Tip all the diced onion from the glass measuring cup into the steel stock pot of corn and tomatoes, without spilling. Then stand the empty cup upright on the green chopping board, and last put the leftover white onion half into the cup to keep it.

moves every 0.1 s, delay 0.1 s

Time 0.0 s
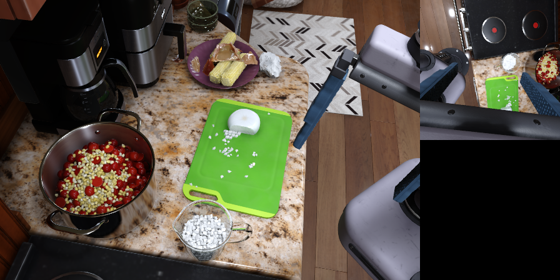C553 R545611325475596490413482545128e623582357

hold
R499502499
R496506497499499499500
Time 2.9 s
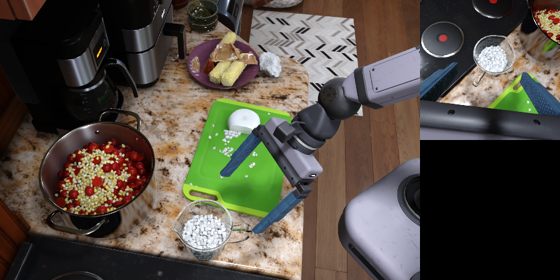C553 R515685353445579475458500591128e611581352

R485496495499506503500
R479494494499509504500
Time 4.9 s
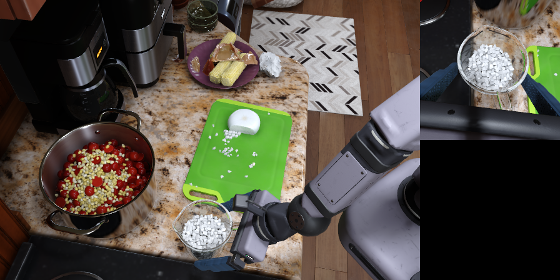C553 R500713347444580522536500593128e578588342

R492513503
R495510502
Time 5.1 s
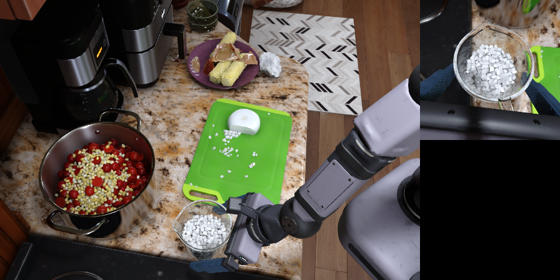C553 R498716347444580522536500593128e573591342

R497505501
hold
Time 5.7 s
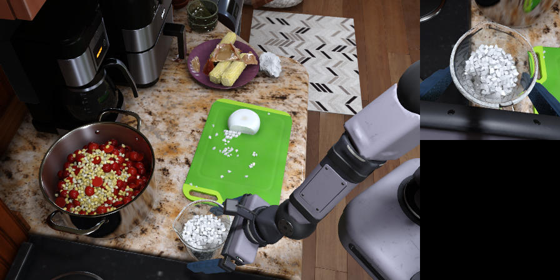C553 R497718348444580522536500593128e570593341

R500500500500500500460
R500500499500500500460
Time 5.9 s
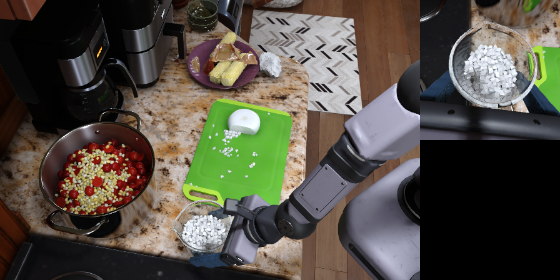C553 R497718348443580522536500593103e570593342

R500500499500500500490
R500500499500500500490
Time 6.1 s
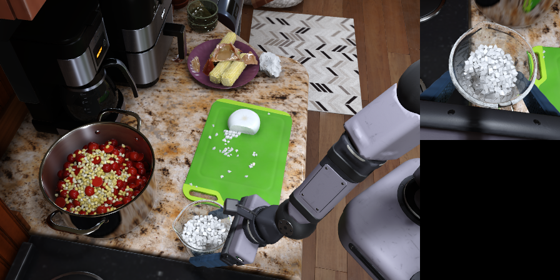C553 R497718348444580522536500593103e570593341

R500497499500500500490
R500492499500500501500
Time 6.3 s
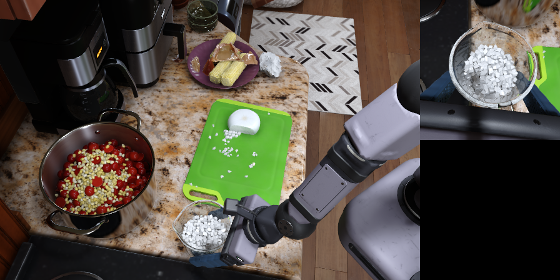C553 R497718348444580522536500593103e570593341

R497481500498500504500
R495469501496501507500
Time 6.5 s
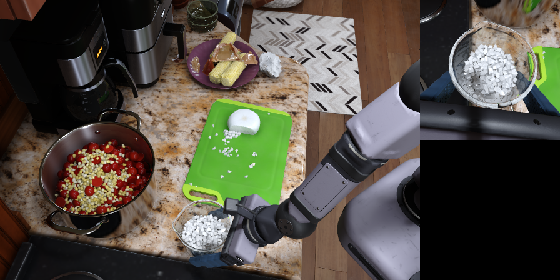C553 R497716348443579521536501593103e571592342

R490458501493502508500
R483455501488504507500
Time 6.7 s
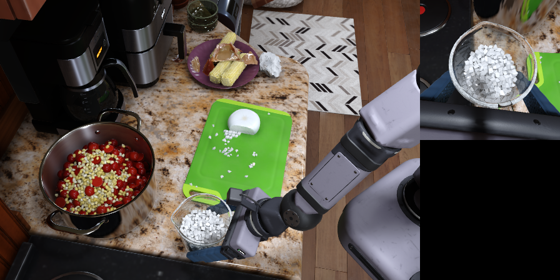C553 R496709348439577518536507593103e576590343

R475457501485505506500
R470461502483505506500
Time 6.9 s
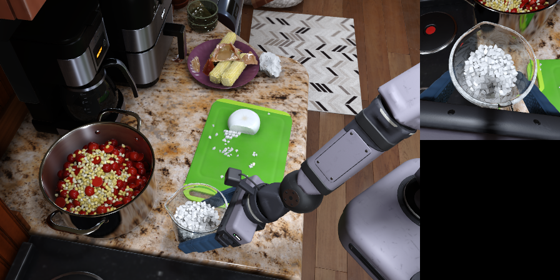C553 R491699348436576512539519590103e582586347

R468464502483503505500
R467464502482501503500
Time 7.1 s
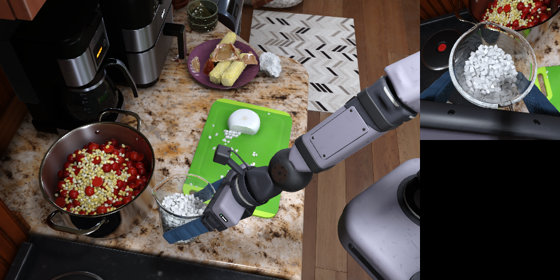C553 R484692348434575504541532586103e585585349

R464465502482500503500
R462467502482499502500
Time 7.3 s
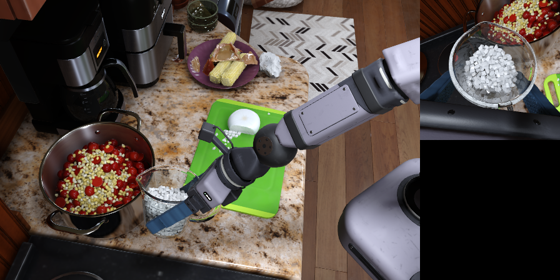C553 R476684348432573493540545580103e585585352

R461473501483497500500
R460479501483495499500
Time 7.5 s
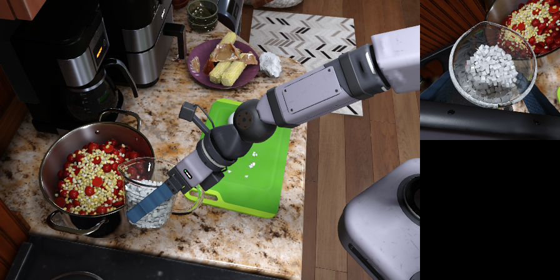C553 R468678349432571482539555574103e582586354

R464487501485495499500
R469493502487495499500
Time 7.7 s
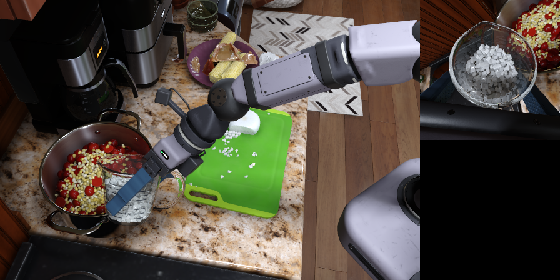C553 R459675349435570470537563568103e575590358

R478497500491495499500
R486499500494497499500
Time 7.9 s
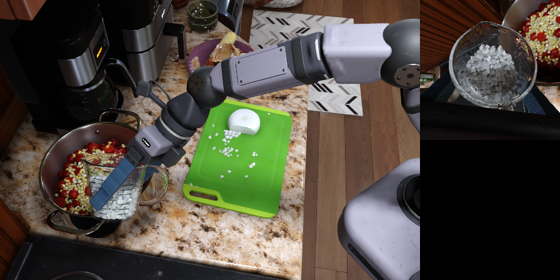C553 R453674349438568462536569564103e568594361

R493499499497498500500
R498498500
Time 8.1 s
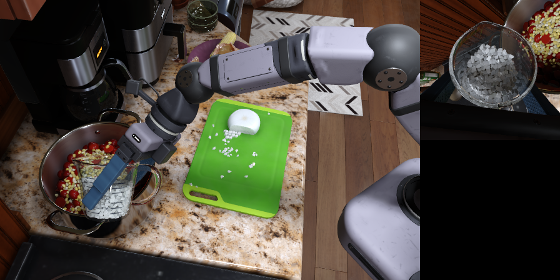C553 R450675349439567458535570562103e564598363

hold
hold
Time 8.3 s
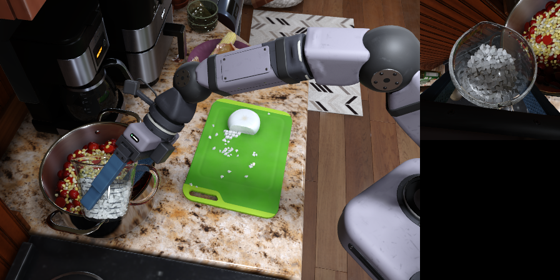C553 R450675349439567457534571562103e563599363

hold
hold
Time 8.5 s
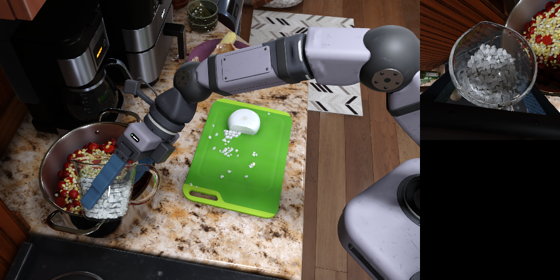C553 R450675349439567457534571562103e563599363

R501497500
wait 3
R500497500498501501500
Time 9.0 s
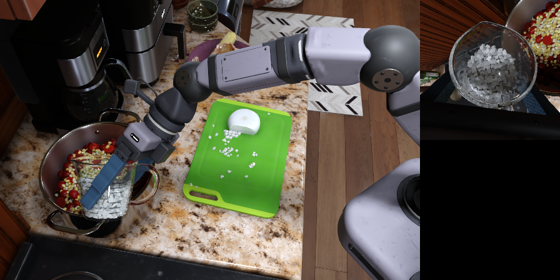C553 R450675349439567457534571562103e563599363

R498498501496502501500
R494498503494504501500
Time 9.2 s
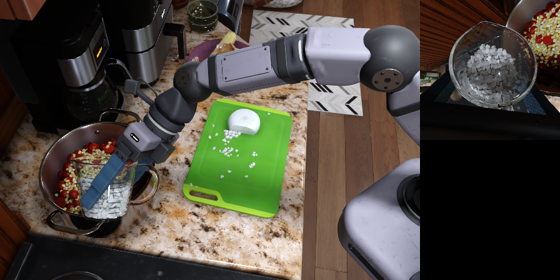C553 R450674349439566457534571561103e563599363

R490498503491506501500
R487498504488507502500
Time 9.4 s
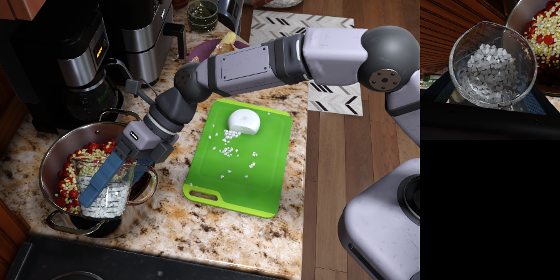C553 R448675349437564456536574557103e562600364

R486499505485507503500
R486498507484507503500
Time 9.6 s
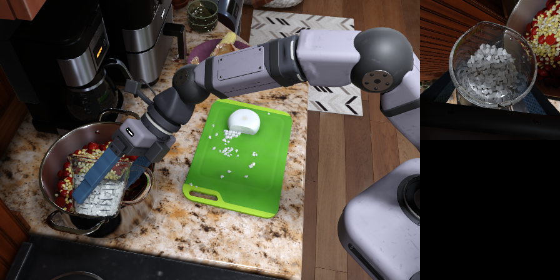C553 R445675350434559454538579548103e560601365

R486497508484507504500
R487495506483506505500
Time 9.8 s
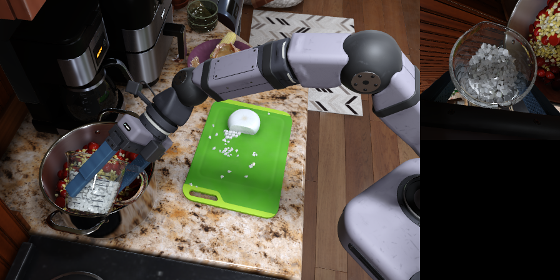C553 R442675352430552451538585536103e558604368

R489495504483506505500
R491494503484505505500
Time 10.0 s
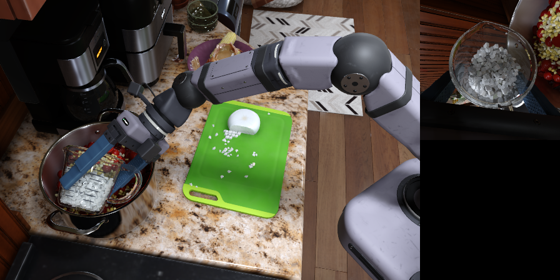C553 R439674353426543448537590523103e555607370

R492492504484504505500
R494491504485503505500
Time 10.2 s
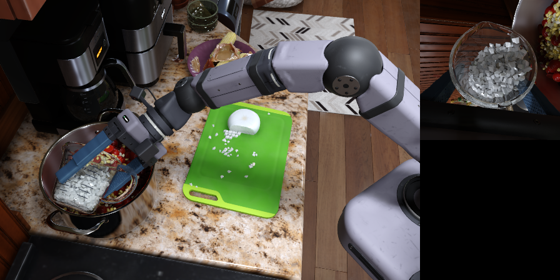C553 R436674354423534446534593510103e554610371

R495491504487502505500
R496491503488501505500
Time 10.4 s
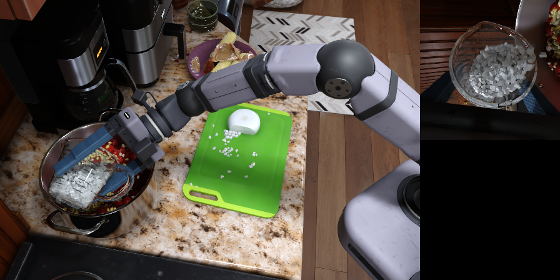C553 R435672355421525445531595498103e552613373

R498490503488501505500
R499489504488501505500
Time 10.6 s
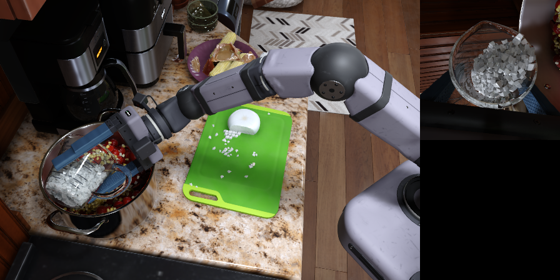C553 R433670355419517443527596489103e551616374

R499488505488501505500
R499488504487500505500
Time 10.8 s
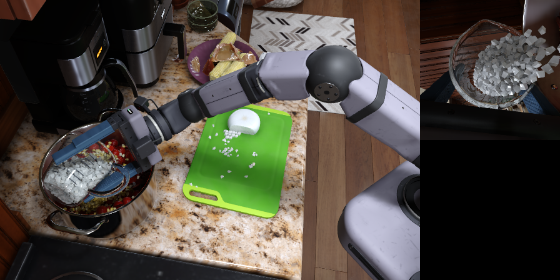C553 R433669356418509443524595480102e550618375

R500488504488500505500
R501487505488500505500
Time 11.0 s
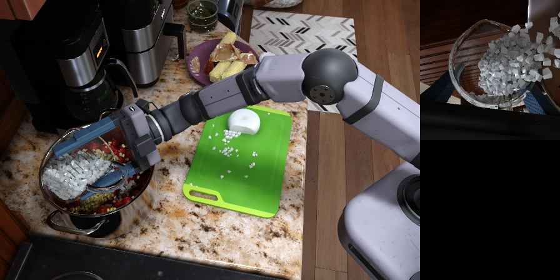C553 R433666357418500443521593471102e548621376

R502486505488499505500
R503486506488499505500
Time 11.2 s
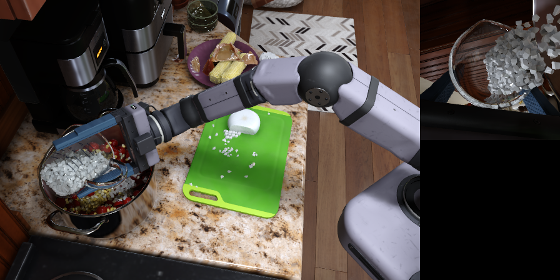C553 R433664359418492443517591462102e548623377

R503486507488499505500
R504487506488498504500
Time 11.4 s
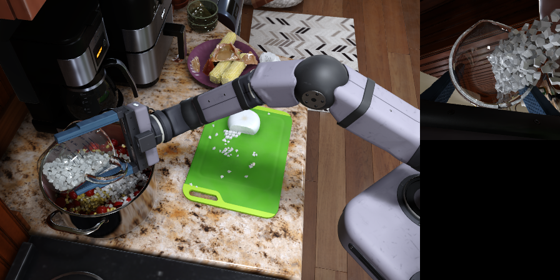C553 R433661360419484444514588454102e547625378

R504488506489498504500
R503491505493499503500
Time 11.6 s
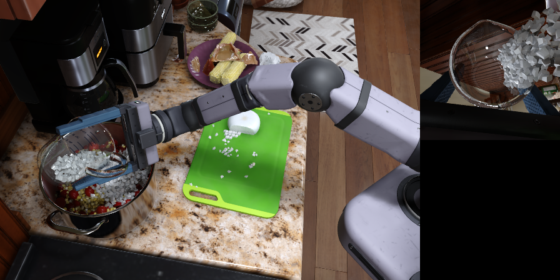C553 R434658361420476444513584447102e546628379

R502494502496499502500
R501496500
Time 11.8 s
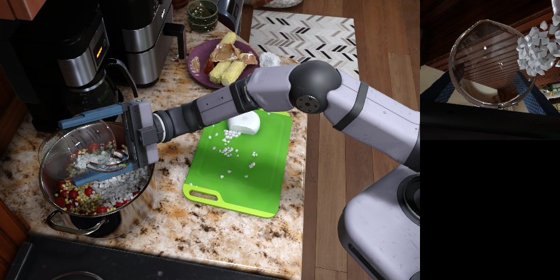C553 R434657363422471445511581442102e545629379

R500498500499500500500
R500499500
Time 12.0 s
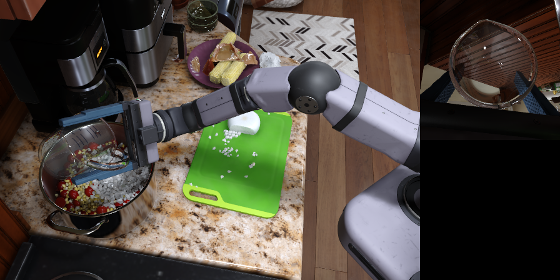C553 R435656363422470445511580440102e545630379

hold
hold
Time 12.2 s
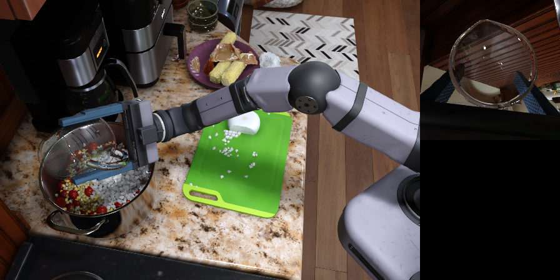C553 R434656363422470445511579440102e545630379

hold
hold
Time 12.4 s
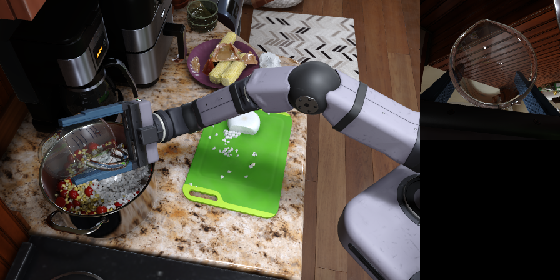C553 R434656363422470445511579440102e545630379

hold
hold
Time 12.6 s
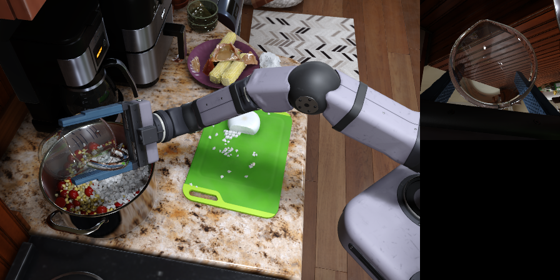C553 R434656363422470445511579440102e545630379

hold
hold
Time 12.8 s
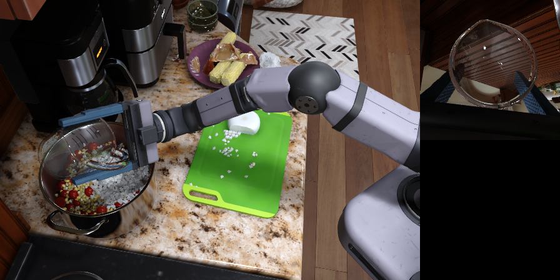C553 R434656363422470445511579440102e545630379

hold
R503499500501500500500
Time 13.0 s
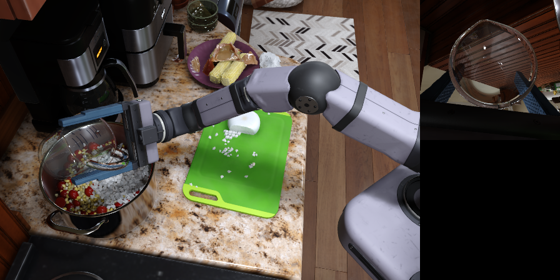C553 R434656363422470445511579440102e545630379

R506500501504499501500
R510502503508498501500
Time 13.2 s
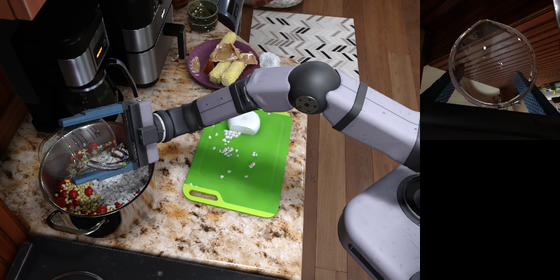C553 R435656363422470445511580441102e545629379

R513504505511497501500
R517506507514497501500
